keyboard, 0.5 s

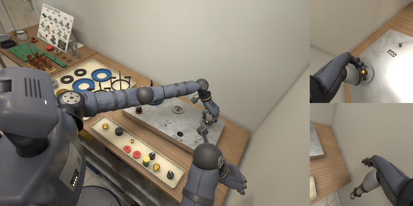R 271 598 243, 0 100 0, 100 0 6, 96, tips 15 -12 123, 21 106 124, 4 106 125, -13 107 122, -28 104 102. L 372 785 665, 0 100 0, -79 0 61, 10, tips 15 -34 124, 24 -59 125, 6 -59 125, -10 -43 56, -22 -42 51. Base. Camera 871, 6 71 70, 100 -9 0

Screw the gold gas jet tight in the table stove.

L> q36 z10 thumb 0 7 0 index 1 -6 0 middle 0 -7 0
